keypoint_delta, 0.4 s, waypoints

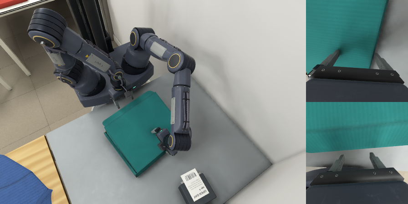R -146 883 527, 9 99 -11, -77 0 -64, 79. L 43 901 315, -27 91 33, 59 43 -69, 110. Base. Camera 985, 0 86 51, 100 0 0

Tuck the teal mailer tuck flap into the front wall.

R513502484 L499500500501500500500501500 B500500500
